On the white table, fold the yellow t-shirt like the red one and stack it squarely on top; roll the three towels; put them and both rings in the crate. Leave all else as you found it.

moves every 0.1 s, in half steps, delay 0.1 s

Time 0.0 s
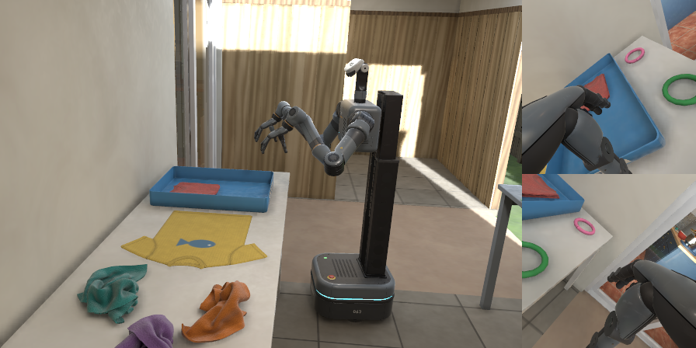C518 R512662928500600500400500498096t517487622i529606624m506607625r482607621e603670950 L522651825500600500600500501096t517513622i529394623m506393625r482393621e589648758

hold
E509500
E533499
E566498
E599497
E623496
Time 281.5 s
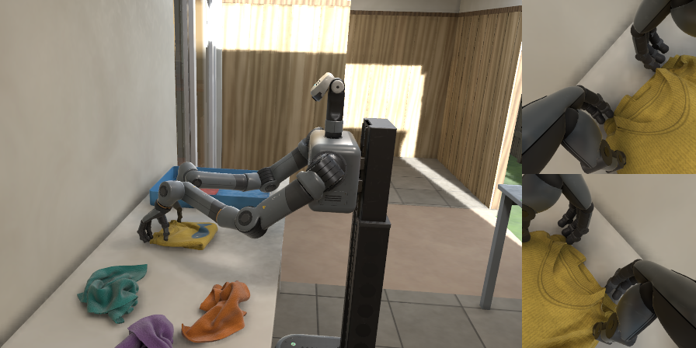C518 R411696688514599502402514485049t517514623i527579625m506579625r484580621e511658722 L405695651513599495593486467056t516489623i527418625m506417625r484417621e497654597

R500512500 L500512500
R502510500t500502500i500499500r500496500 L502512500t501498500i500501500r500503500
R502506502t500509499i500495499m500497499r501494500 L504510498t501492500i500503500m500502500r501506500
R502504502t501519498i499490499m500494499 L504510498t501485499i499507500m500504499
R502504502t502529493i499484497m500491498r500496500 L504510498t502476497i499513499m500508499
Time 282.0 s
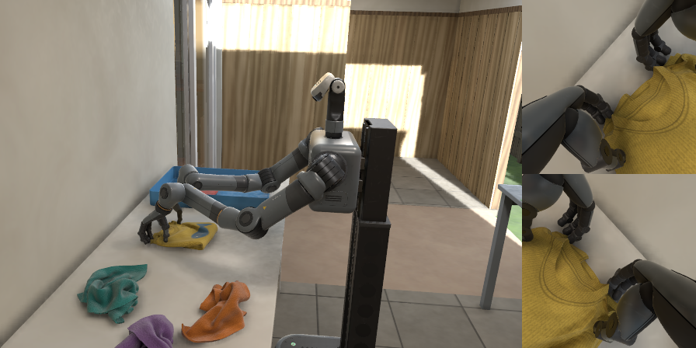C518 R412698688513599502402513485042t517519623i526576624m506577624r485575621e512659722 L405697651512599496594487467050t517485623i527419624m506418625r485421621e497655597

R502504502t503528492i499483497m500490498r500496500 L506510498t502471493i499518497m500511498r500504500
R504502502t502517495m500491499r501493500 L508508495t502480494i499515497m500510498r501506500
Rt500503500i500495500r501492500 Lt500493498i499508499m500507499r501509500
R502502500t500497502i500498500m500497501r501493499 L504502498t499504502i500502501m500504501r501508500
R504504500t500496502i500498500 L504504498t499505503i500501501m500502501
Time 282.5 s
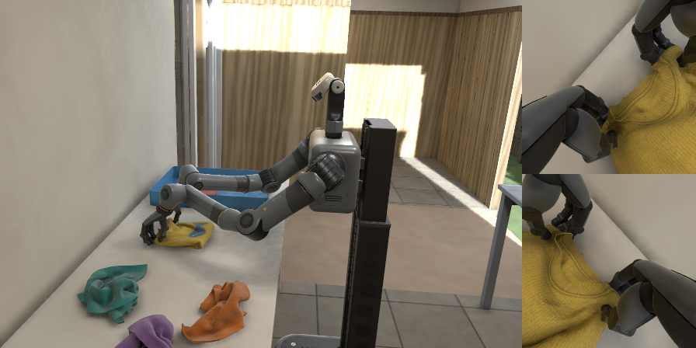C518 R412698688513599502402514485008t518540619i525564623m506566623r486566621e513659723 L406698651513599496594487467011t519460619i525435623m506431622r485430621e498656596

Rt499493503i500501501m500501501r500501500 L506504498t499509503i500498501m500499501r500500499
R504502502t499490503i500503501r500503500 L506504498t499511503i500496501r500497500
R504504502t499488503i500504501m500502501r500504500 L506504498t499512502i500495501m500498501r500496500
R504504502t499491502i500501501m500500501r500501500 Lt499508502i500498501m500501501r500499500
R504504502t499493502 L504506498r500501500
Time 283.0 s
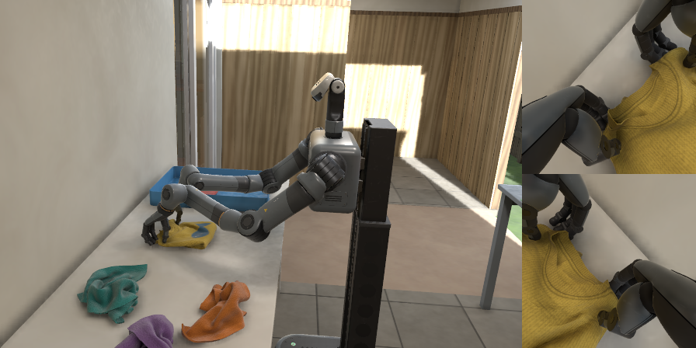C518 R413698688513599502402514485020t517530623i525566624m506567624r486567621e514660723 L407698650513599496594487467026t517473623i525432624m506430624r485430621e499657595

Rt500499501i500498500m500497500r500497500 L504506498t500499501i500503500m500503500r500504500
R504506502t500507499i500496499r501494500 L506506498t501491498i500504499m500502499r501506500
R504506502t501518495i499491497m500495498 L506506498t502480494i499510497m500505498
R504506502t503526491i499487496m500493497r500495500 L506504498t503470489i499516495m500508497r500504500
Rt504529488i499485495m500491497 Lt503472488i499516495m500508497
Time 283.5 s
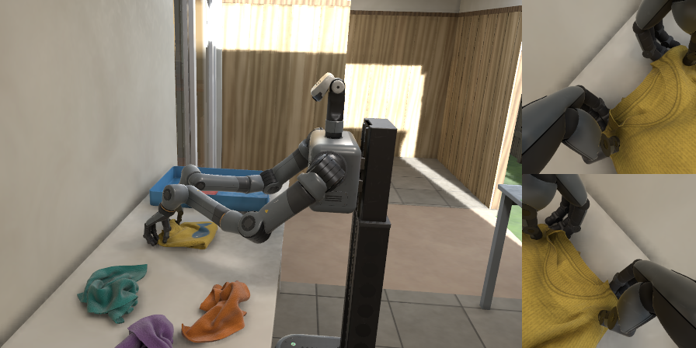C518 R415698688513599502402514485009t517536622i525560623m506563624r486562621e514661723 L409698650513599496594486467011t518464621i525438623m506435623r486436621e500658595

R502504500i499487495 L502504498m500506498r500502500
R504506500t503524489i499486495m500492498r500498500 L504504498t503481491i499515495m500505499r500502500
R504506502t503525488i499485495m500491497r500498500 L504504498t503481491i499516494m500506499r500503500
Ri499484494r500497500 L504506498t504480491i499517494r500503500
R504506502t504526487i499483493m500490496 L504506498i499518494m500507498
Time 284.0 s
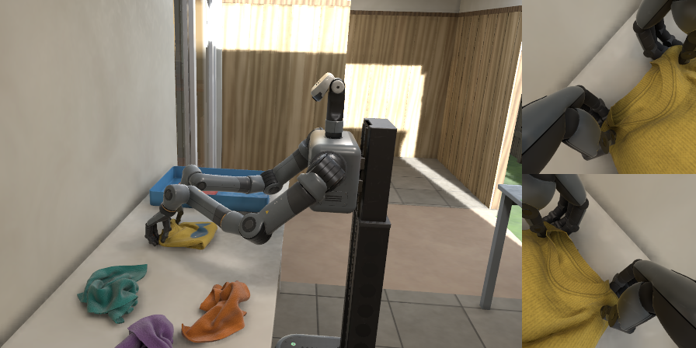C518 R415698688513599502402513485004t517540621i525560624m506561624r486558621e515661724 L410698650513599496594487467002t517457619i525438623m506439623r486440621e500658594

R504506502r500498500 L506506498t504479490r500502500
R504508502 Li498519493m500508497r500502500
R504508502 L504506498t504478489i498520493r500502500
Rr500499500
Lm500508497r500501500
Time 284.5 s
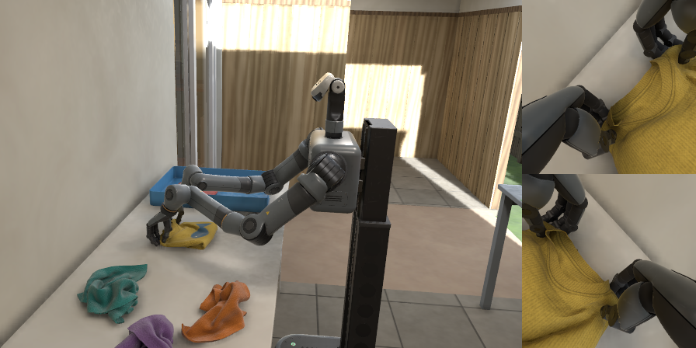C518 R416698688513599502402513485003t517540621i525560624m506561624r487556621e516662724 L410698649513599496594487467001t517457620i525438624m506440623r487443621e501659593

Rm500490496 Lt504477489r500501500
Li498520492
Lm500508497r500501500
Ri499482493 Li498521492m500509497r500501500
Lt504476488
Lr500501500
Rt504527487 Li498522492m500509496
R502502500 L502504498r500501500
R504492500500500502500m500489496r500499500 L504494498500500502500t504475487i498522491
R504482500t504527486 L504484496500500504500i498522491m500510496r500501500
R504474500498500504500 L504476496500500504500
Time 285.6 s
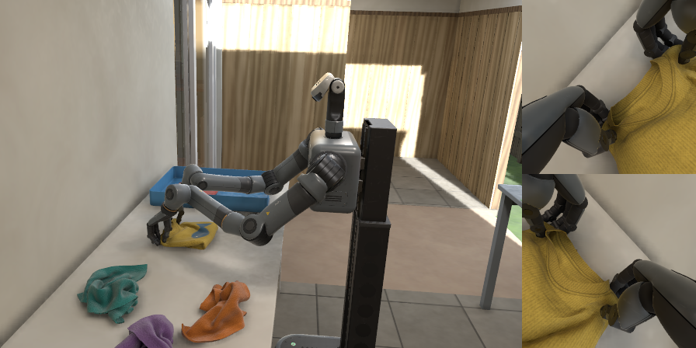C518 R416697688513599502402513485003t517541622i525560624m506561624r487556621e516662725 L411697649512599496594487467000t517457621i525438625m506441624r487446621e501659593

R502468500499500506500i498481493r500499500 L506470498502500504500
R504470500 L506470499502500504500i498523491
R502472498500500504500t504528486m500489496 L504472500502500504500
R502472498500500504500r500499500 L502472500500500504500t504474487
R506470499500500504500i498481492 L506472498500500504500r500501500
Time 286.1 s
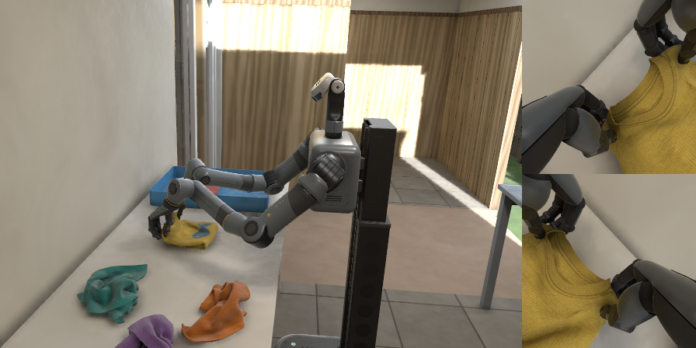C518 R417690688509600501402509485003t517540622i525559625m506560624r487555621e517662726 L412690649508600498594491467000t517457621i525439625m506442624r487446621e502660590

R514464497498500504500t504529485m500489495r500498500 L516466497
R522460496 L524462496500502502500t504473486m500510495
R526458496500500502500 L526462494500502504500
R526460494500500502500 L526464494502500502500
R524462494500498502500 L526462496502500502500i498524490
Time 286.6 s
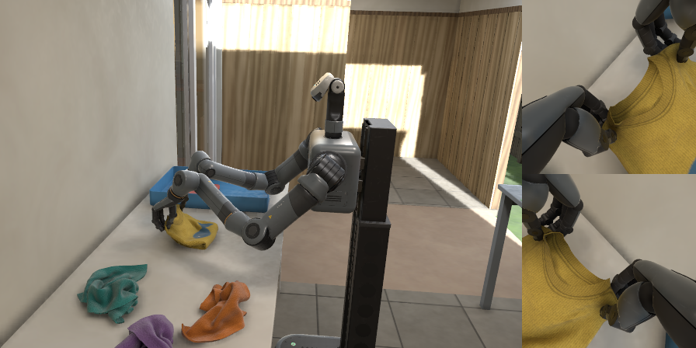C518 R420681687505600500401505485003t517540622i525559625m506560625r487553622e518663728 L415682648505600498594494467000t517457621i525438626m506442624r487447621e504661588

R524460496500498502500e503496512 L526462496
R524460496500500502500 L526462494500500502500
R524460494500500502500 L526462496
R524460494500500502500 L524462496500500502500
R524458494 L524462494500500502500
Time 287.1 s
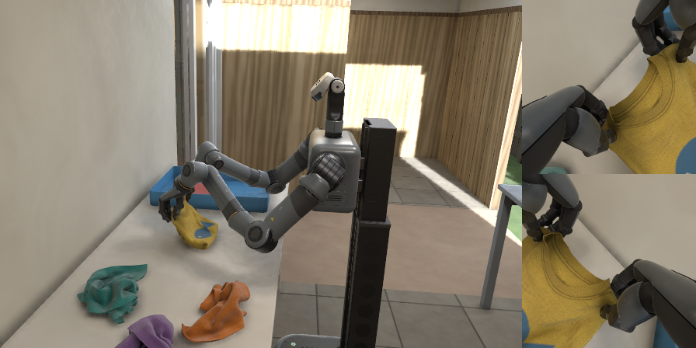C518 R427670686503600501401503485003t517540622i525559625m506560625r487553621e519662730 L423671647502600499594497467000t517457621i525438626m506442624r487447621e505662585

R524458496498500502500 L526462494500500502500
R524458496 L526462496
R526460496500500502500 L526462496502500502500
R524458494 L524460496
R520456494 L522458494
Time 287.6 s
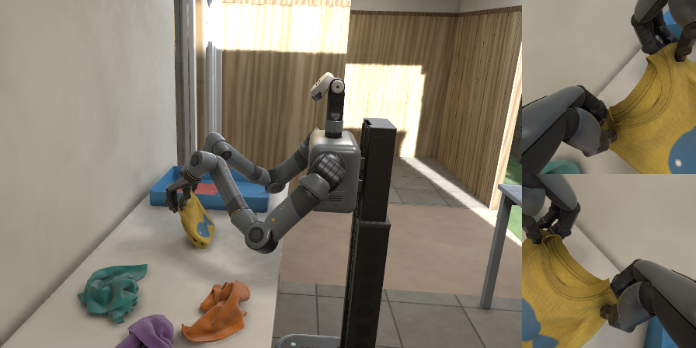C518 R434659685500600500401500485003t517540622i525559625m506560625r487553621e519662730 L429660645500600500594500467000t517456621i525438626m506442624r487447621e506662584

R518454495 L520454496
R518454496 L518452498
R520452496 L518452498
R520452496 L520452496
R518452496 L520452496
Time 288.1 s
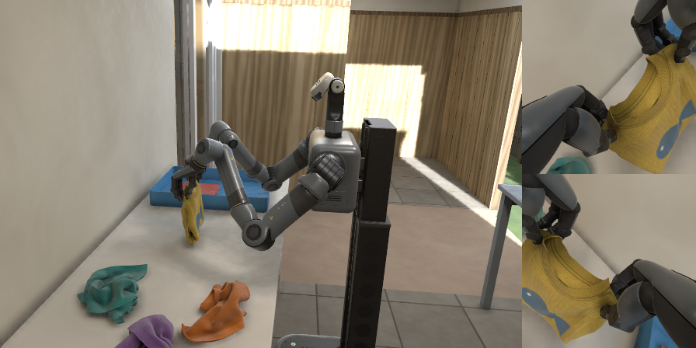C518 R439647683500600500401500485003t517540622i525559625m506560625r487553621e515659729 L435648644500600500594500467000t517456621i525438626m506442624r487447621e503659585

R518454496 L520454496
R518452496e480478500 L518454496e480478498
R518452498e481474508 L518452498e477468486
R520452496e481470510 L520452496e474464480
R520452496e480462520 L520452496e476462478
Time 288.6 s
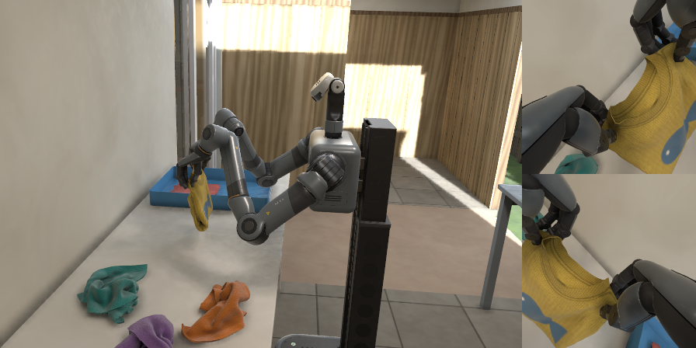C518 R444634683500600500401500485003t517540622i525559625m506560625r487553621e510653728 L440636643500600500594500467000t517456621i525438626m506442624r487447621e498654585

R516458497e485460531 L516460497e480466482
R508476499e492474523 L510478497
R502494500
hold
L498500500
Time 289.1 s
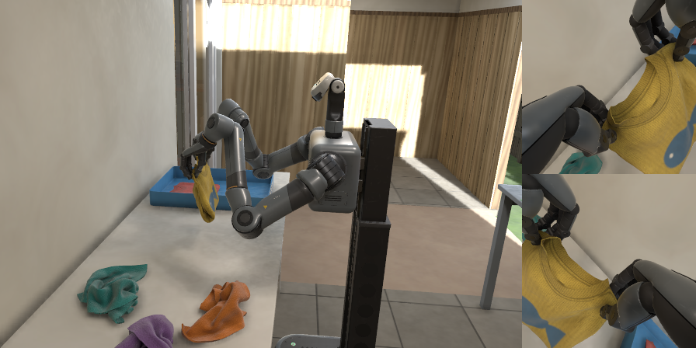C518 R447626682500600500401500485003t517540622i525559625m506560625r487553621e506646733 L443628643500600500594500467000t517456621i525438626m506442624r487447621e494647581

hold
hold
hold
hold
hold
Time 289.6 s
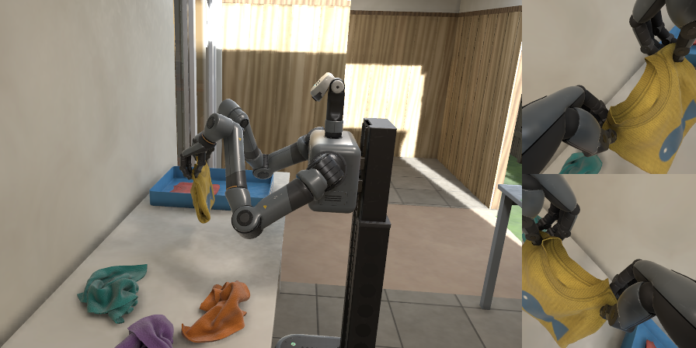C518 R447626682500600500401500485003t517540622i525559625m506560625r487553621e506646733 L443628643500600500594500467000t517456621i525438626m506442624r487447621e494647581

hold
hold
hold
hold
hold
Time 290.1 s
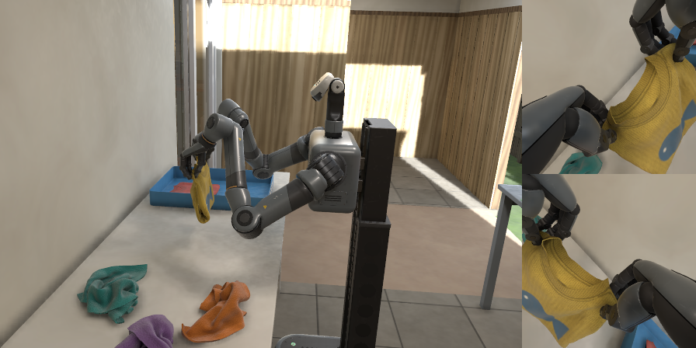C518 R447626682500600500401500485003t517540622i525559625m506560625r487553621e506646733 L443628643500600500594500467000t517456621i525438626m506442624r487447621e494647581

B500500498
B500500494
B500500487
B500500478
B500500471
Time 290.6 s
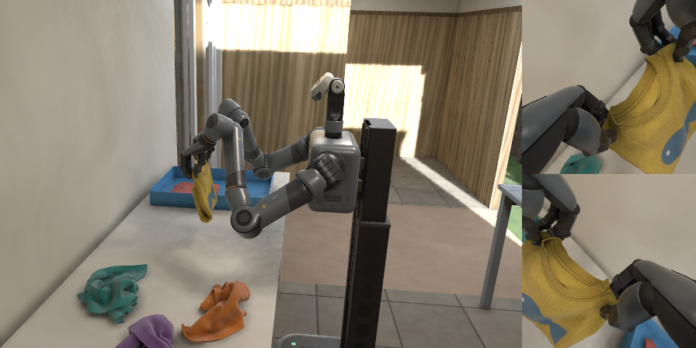C518 R447626684500600500401500486003t517540622i525559625m506560625r487553621e507646734 L443628645500600500594500466000t517456621i525438626m506442624r487447621e493647583

R502500504 L500500504 B500500464
B500500459
B500500452
R500498502 B500500447
B500500442
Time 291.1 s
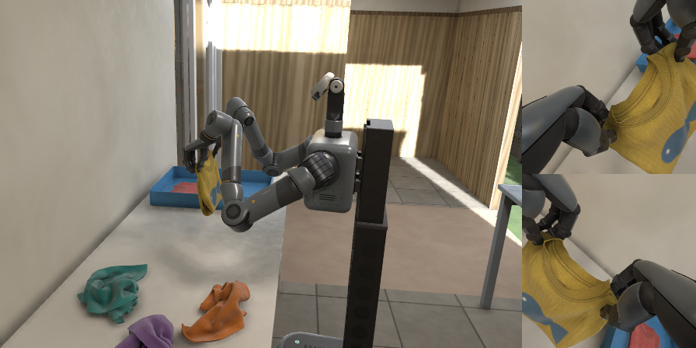C518 R453626702500600500400500500003t517540622i525559625m506560625r487553621e520646743 L444628664500600500588500453000t517456621i525438626m506442624r487447621e485647596

B500500437
B500500432
R503500501 L503498501 B500500428
B500500424
B500500421
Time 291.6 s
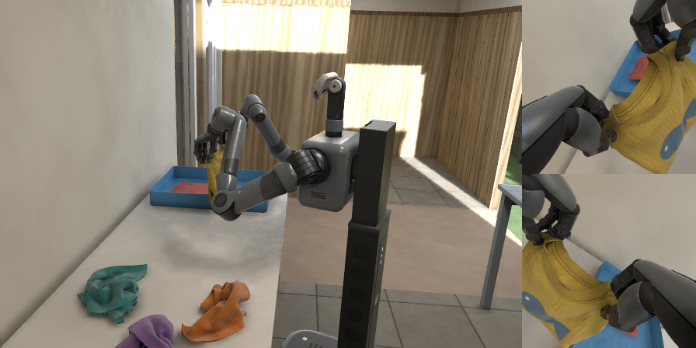C518 R469626731500600500403500524003t516540622i525559625m506560625r487553622e544646755 L451628696500600500575500433000t517456621i525438626m506442624r487447621e474647620

Lr500501500 B500500418
L500500500 B500500416
B500500415
Ri498481492 B500500414
B500500413
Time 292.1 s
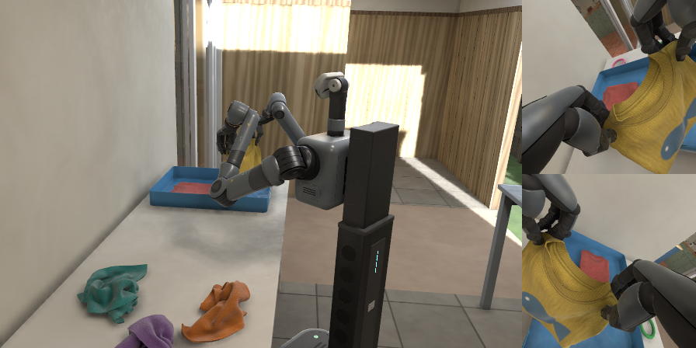C518 R499626761500600500415500552003t515540622i525559624m506560625r487553622e577646761 L471628733500600500551500414000t517456621i525439626m506442624r487448621e470647653

Rm500488495 B500500414
B500500415
B500500417
B500500419
B500500423
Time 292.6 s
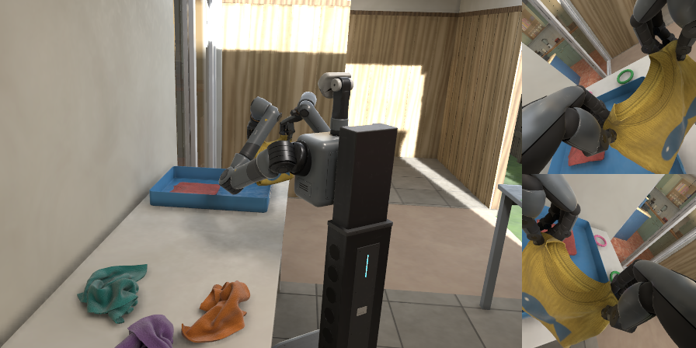C518 R538626781500600500435500576003t515540622i525558624m506560625r487553622e612646756 L502628763500600500522500402000t517456621i525439626m506442624r487448621e477647688

B500500426
B500500430
B500500434
B500500439
B500500445
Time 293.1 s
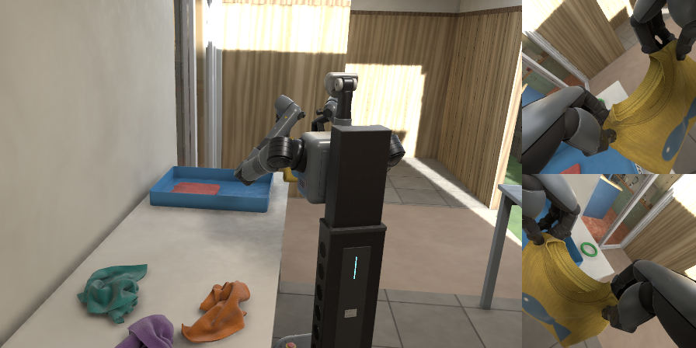C518 R575626787500600500458500591002t514540622i524558624m506561625r487553622e639646744 L536628780500600500494500400000t517456621i525439626m506442624r487448621e491647714

B500500451
R498498500 B500500456
L498500498 B500500462
B500500469
R498500500 L496498498 B500500476
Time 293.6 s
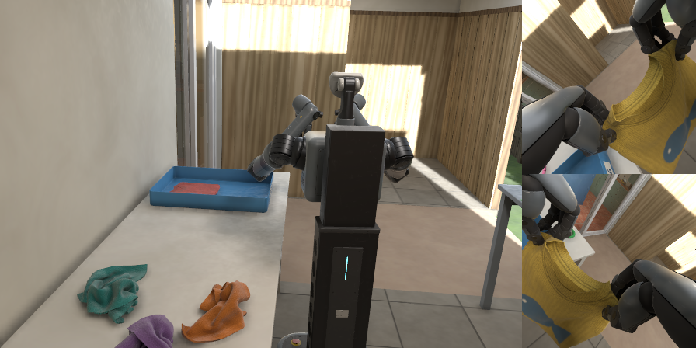C518 R598626786500600500474500597002t513540622i524558624m506561625r487553622e655646732 L558628786500600500478500402000t517456621i525439626m506442624r487448621e504647729

R498500500502500500500 B500500483
R496498500 L496500500 B500500490
B501500497
R498500498 B505500500
B512500501
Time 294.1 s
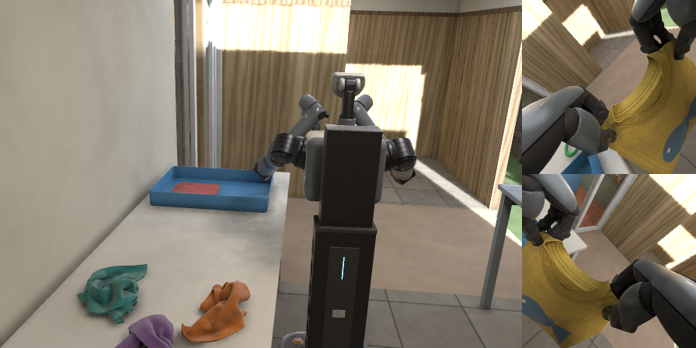C518 R607626785500600501481499598002t513540622i524558624m506561625r487553622e660646727 L567628787500600500471500404000t516456621i525439625m506442624r487448621e508647733

B521500501
B529500501
R502502506498500500500 B536500500
B543500500
R500500502 B549500500
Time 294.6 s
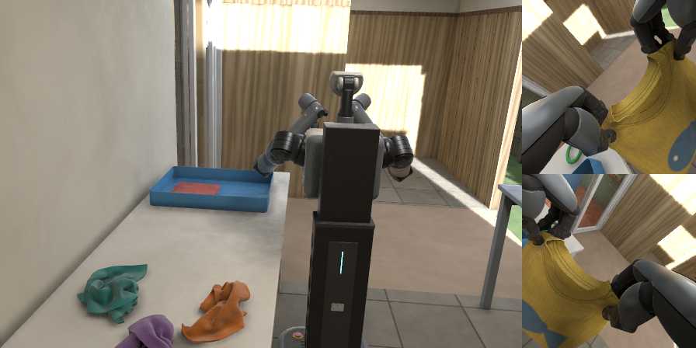C518 R607626797500600500481500598002t513540622i524558624m506561625r487553622e660646740 L568628799500600500471500404000t516456621i525439625m506442624r487448621e508647745

B554500500
B559500499
B563500499
B566500499
B568500500
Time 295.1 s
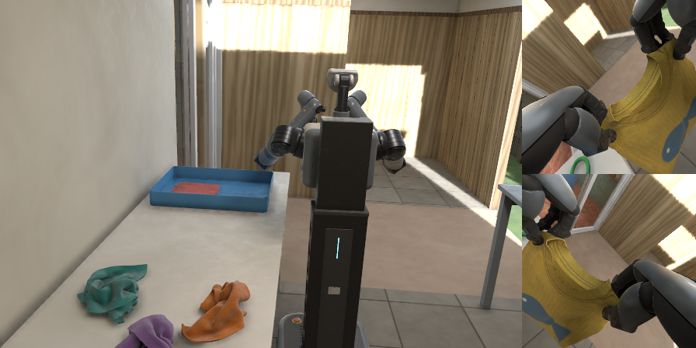C518 R608626827500600500481500598002t513540622i524558624m506561625r487553622e661646770 L569628829500600500471500404000t516456621i525439625m506442624r487448621e510647775

B570500500
B570500500
B570500500
B568500500
B565500499
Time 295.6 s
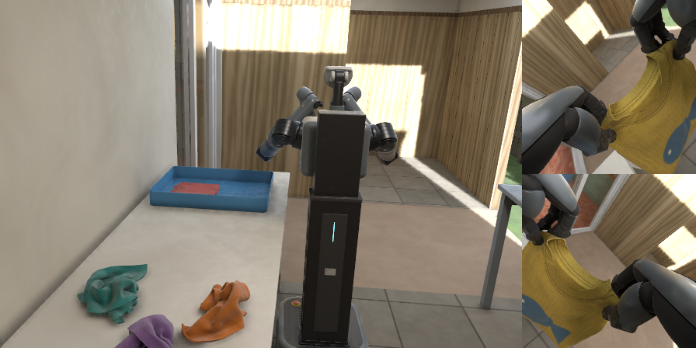C518 R610626864500600500481500598002t513540622i524558624m506561625r487553622e663646807 L571628866500600500471500404000t516456621i525439625m506442624r487448621e511647813

B561500499
B557500499
B552500500
B546500500
B540500500
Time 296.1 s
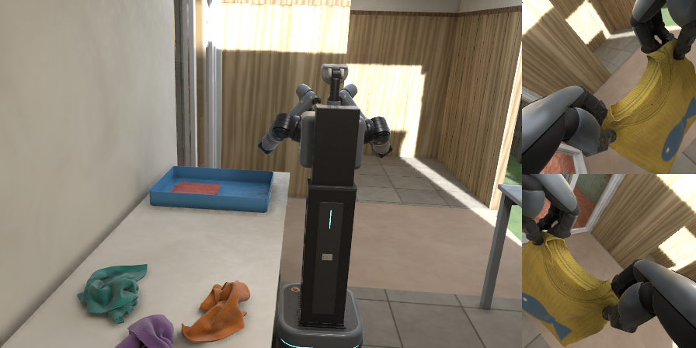C518 R612626894500600500481500598002t513540622i524558624m506561625r487553622e665646839 L572628896500600500471500404000t516456621i525439625m506442624r487448621e513647845

B533500500
B525500500
B518500500
B510500500
B503500501
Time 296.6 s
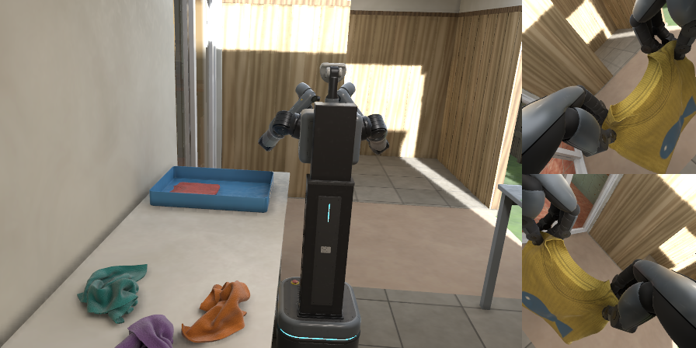C518 R612626913500600500481500598002t513540622i524558624m506561625r487553622e665646855 L573628916500600500471500404000t516456621i525439625m506442624r487448621e514647862

B500500506
B500500513
B500500521
R496500502 L496500502 B500500528
R496500502 L496500500 B500500535
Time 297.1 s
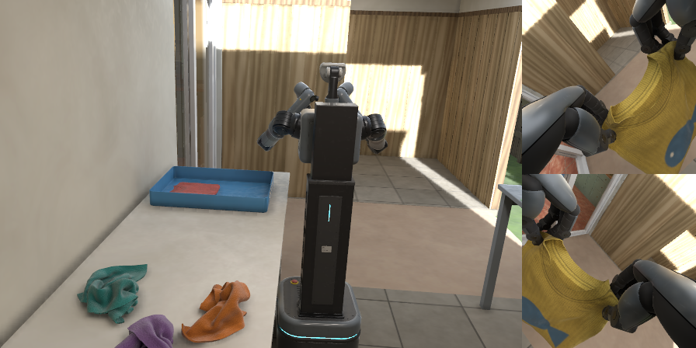C518 R608626914500600500478500597002t513540622i524558624m506561625r487553622e663646859 L569628915500600500474500403000t516456621i525439625m506442624r487448621e511647860

B500500542
Lm500511495 B500500547
B500500552
R498500500 L498500500 B500500558
B500500563
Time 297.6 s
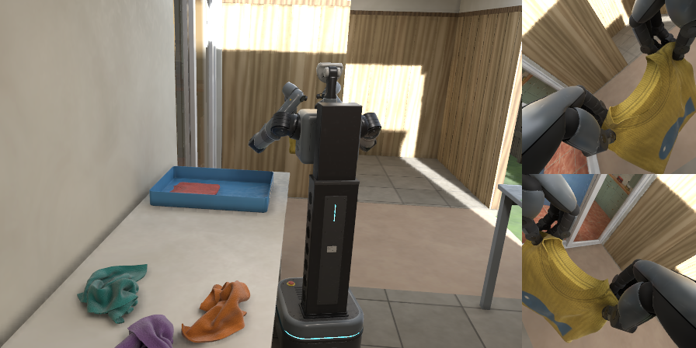C518 R586626916500600500463500593002t514540622i524558624m506561625r487553622e649646870 L547628911500600500490500401000t516456621i525440625m506442624r487448621e499647847

B500500568
L497498497 B500500572
B500500576
Ri498481492 B500500579
B500500582
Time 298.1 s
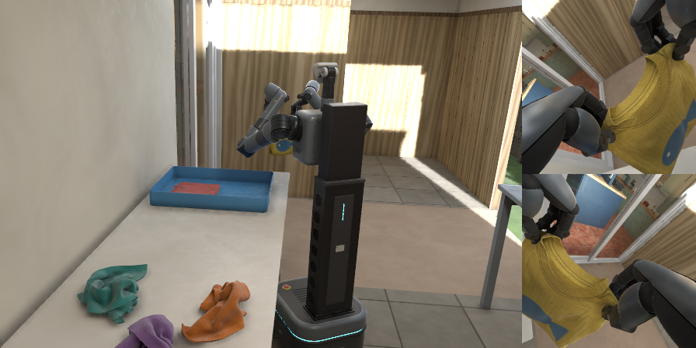C518 R551626912500600500440500580002t514540622i524558624m506561625r487553622e624646883 L515628897500600500515500401000t515456621i525440625m506442625r487448621e485648823

B500500585
R499498497 B500500585
Rt506529485 B500500586
B500500586
B500500586
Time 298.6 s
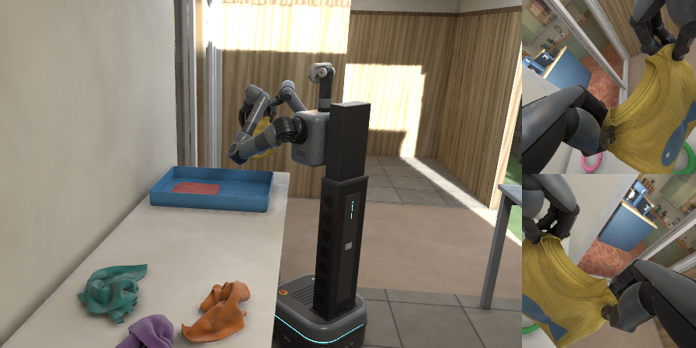C518 R512626895500600500419500558002t515540622i524558625m506560625r487553622e590646890 L482628869500600500545500411000t515456621i525440625m506442625r487448621e476648790

B500500584
B500500583
B500500581
B500500578
B500500574
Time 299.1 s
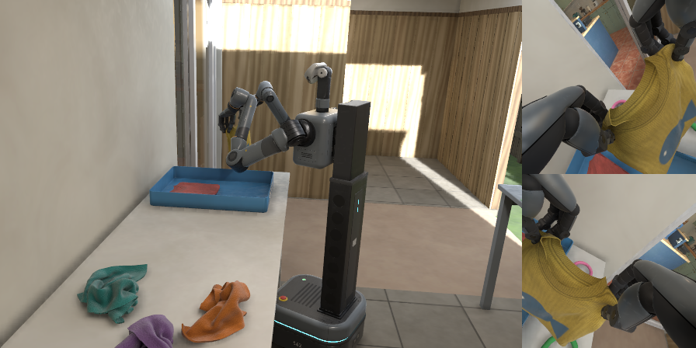C518 R480626866500600500405500530002t515540622i524558625m506560625r487553622e555646886 L459628833500600500570500429000t514456621i525441625m506442625r487448621e478648755

B500500570
B500500565
B500500561
L501500502 B500500556
R501500502 B500500549
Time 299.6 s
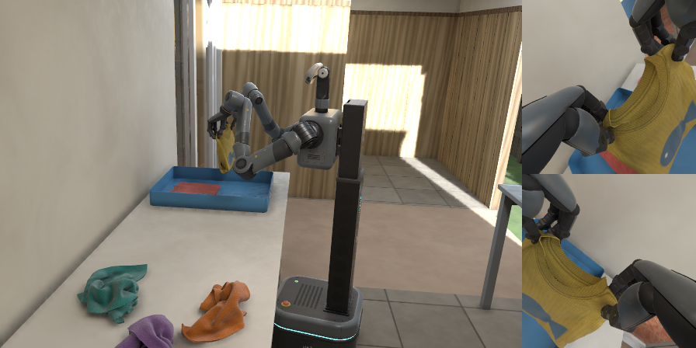C518 R461626836500600500400500505002t516541622i524558625m506560625r487553622e529646875 L450628799500600500586500449000t513456621i525441625m506441625r487448621e488648729

R501500504 B500500543
B500500537
B500500531
B500500523
R502498502 L502500502 B500500516
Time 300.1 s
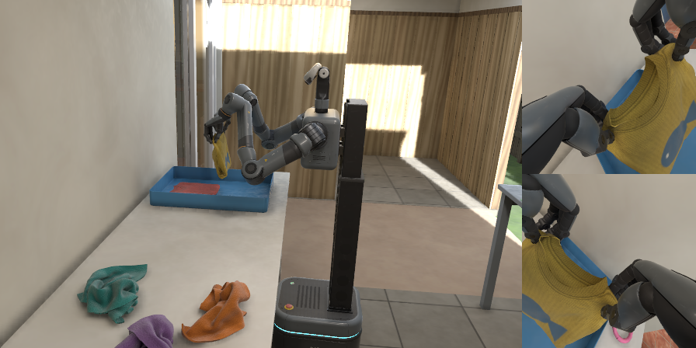C518 R453626817500600500401500489002t516541622i525558625m506560625r487553622e515646865 L448628777500600501593500463000t513456621i525441625m506441625r487448621e497648714

L500500504 B500500509
hold
R500500502 L500498502
R500500502
hold
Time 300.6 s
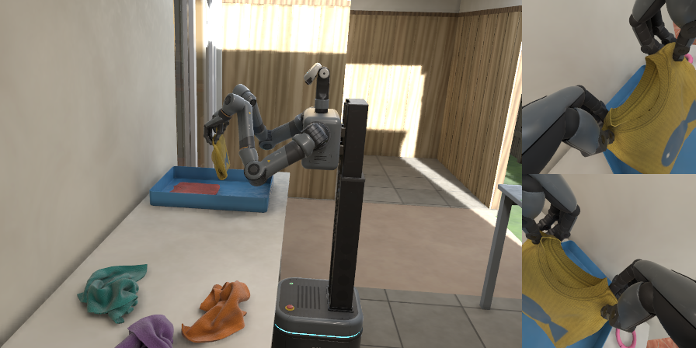C518 R453626812500600500401500486002t516541622i525558625m506560625r487553622e512646862 L448628773500600500594500466000t513456621i525441625m506441625r487448621e499647711

hold
hold
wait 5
R502514500e508500517 L502512500e505502489
R502528500e517500533 L504524500e508504479
R504534502e520498540 L504528500e509502469
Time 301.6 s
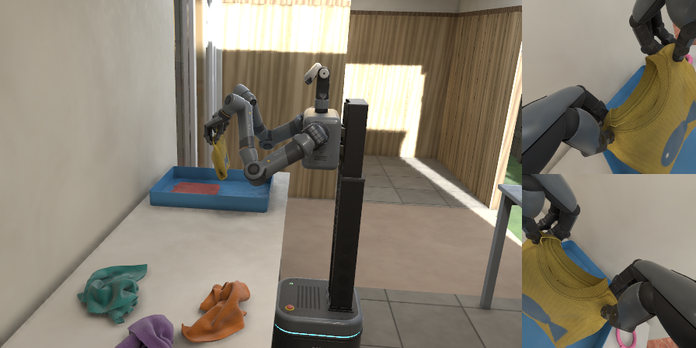C518 R453627813500600500401500486002t516541622i525558625m506560625r487553622e513646864 L449629774500600500594500466000t513456621i525441625m506441625r487448621e499648711

R504532502500498500500e520496540 L504528500e509496465
R502532500e520492538 L504528500500498500500e511496467
R504532500e521492534 L506528499e511498471
R504534502e520502524 L504528500e509496469
R504534500 L504528500e509492467
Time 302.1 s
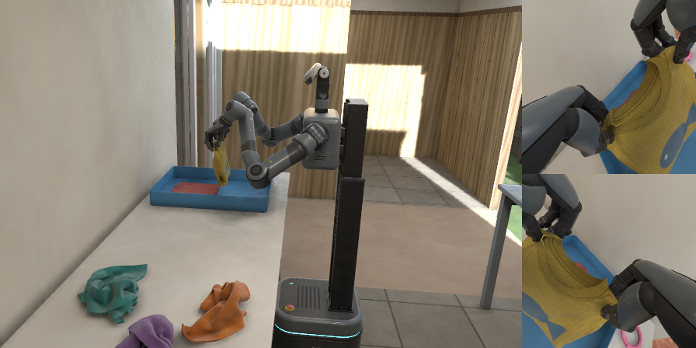C518 R453636813500600500401500485002t516541622i525558625m506560625r487553622e519645874 L450637774500600500594500467000t513456621i525441625m506441625r487448621e502647702

R502532500500498500500 L504528498e510498477
R502532500 L504526498
R500526500 L502522500
R500518502 L500518500
R498516502 L498516500
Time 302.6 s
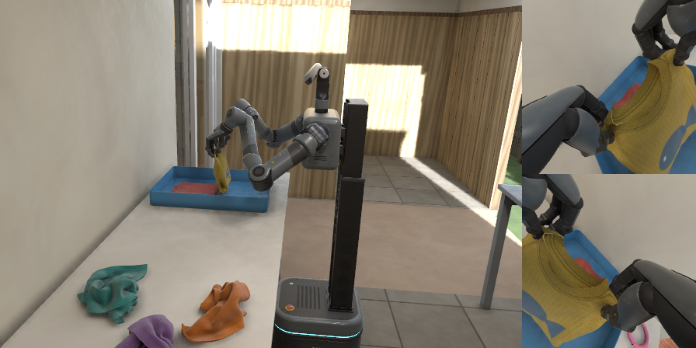C518 R454645813500600500401500485002t516541622i525558625m506560625r487553622e523648876 L450644773500600500594500467000t513456621i525441625m506441625r487448621e504648697

R498516500 L498514500
R498516500 L498514500
R498514500 L498516498
R498514502 L498516498
R496514502 L496514500
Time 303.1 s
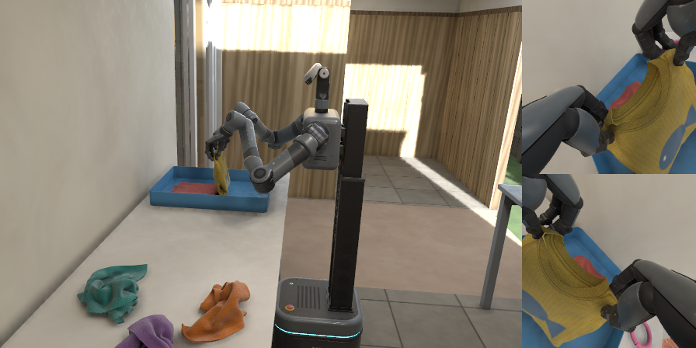C518 R453649813500600500401500485002t516541622i525558625m506560625r487553622e525650877 L450648774500600500594500467000t513456621i525441625m506441625r487448621e506650696

R490518501 L490516501
R482520502 L482520502
R478520502500500498500 L478522502498498498500
R476520502 L478520502
R476520502 L478518502
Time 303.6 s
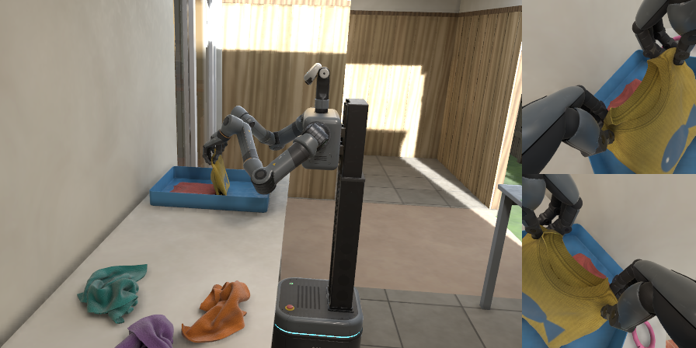C518 R450654813501600500401501485002t516541622i525558625m506560625r487553622e525651877 L446653774501600500594499467000t513456621i525441625m506441625r487448621e507651697

R478520504 L478520500
R478520502500500498500 L478520500
R478522502 L478520502500500498500
R478520502 L478520502
R478520504 L478520502
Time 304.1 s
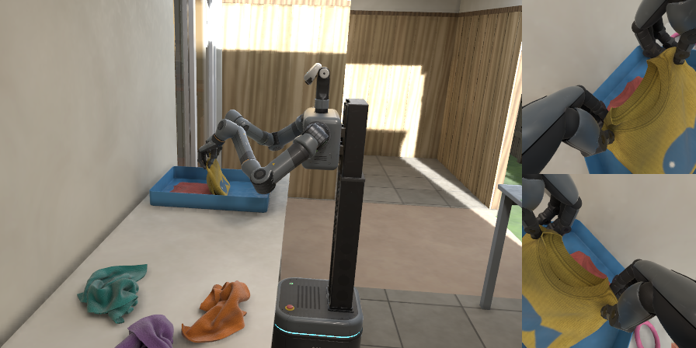C518 R444659814502600500401502485002t516541622i525558625m506560625r487553622e524651875 L440659774502600499595498468000t513456621i525441625m506441625r487448621e506651698

R478520504500500500500 L478520502500500500500
R478520502500500498500 L478520500
R478520502 L478520500500500498500
R480518502 L480520502
R488512501 L488512501
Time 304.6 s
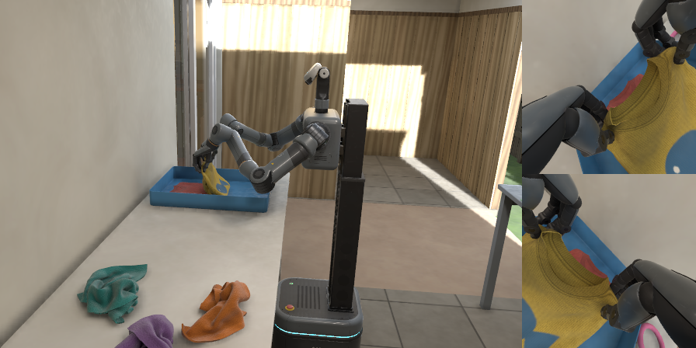C518 R438665814503600500401503485002t516541622i525558625m506560625r487553622e523651874 L434664775503600499594497467000t513456621i525441625m506441625r487448621e505651700

hold
L500498500
hold
hold
hold
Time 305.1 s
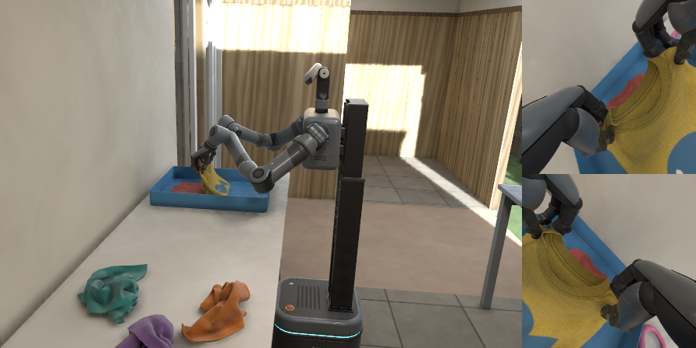C518 R436667814503600500401503485002t516541622i525558625m506560625r487553622e523652873 L432666775503600499594497467000t513456621i525441625m506441625r487448621e505651700

R500486502 L502486500
R502472502 L502474500
R502466502 L502468500
R502468502 L504468502
R502468502 L502468502
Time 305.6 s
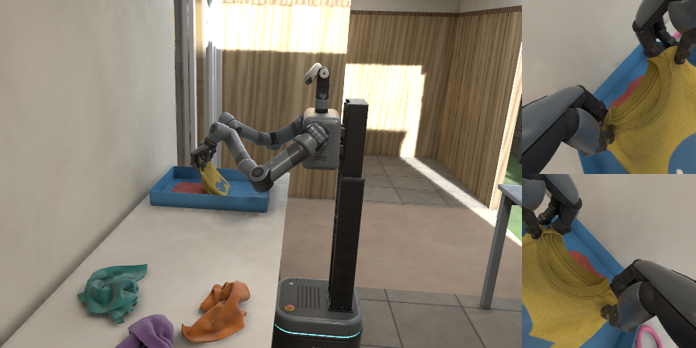C518 R436662814503600500401503485002t516541622i525558625m506560625r487553622e522650873 L433662775503600499594497467000t513456621i525441625m506441625r487448621e504650701

R502468502 L502468500
R504470502 L502468500
R502468500 L502470502
R502468502 L502468502
R502468502 L502468502
